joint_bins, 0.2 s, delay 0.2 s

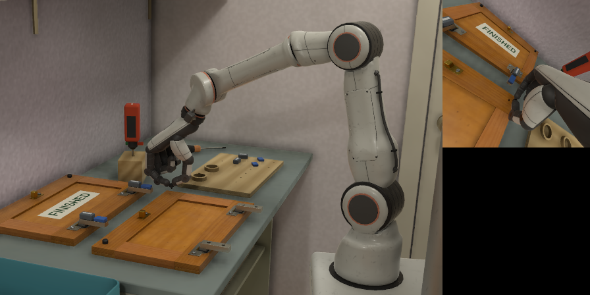R joints 27 6 110 -1 44 -33, 564 -210 837, -16 3 -99, 96 -22 -16, 0, tips 25 51 155, 26 79 157, 9 62 97, -14 58 86, -30 57 78. Torso joints 317. Camera 273 1383 1391, 10 -96 -26, -99 -11 3

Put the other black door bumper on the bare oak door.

128 128 128 128 128 128 0 128 128 128 128 128 128 128 128 128 128 128 128 128 128 128 128
